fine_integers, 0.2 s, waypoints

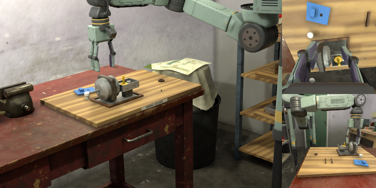R 729 259 140, 0 0 -100, -46 -89 0, 59. Base. Camera -143 1657 588, 43 -84 -33, -89 -45 -4
72871,25934,13963,30497,-7386,-25,5939,0,0,0

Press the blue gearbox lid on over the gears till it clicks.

74689,26087,13263,28530,-13071,-36,5941,2,6,0
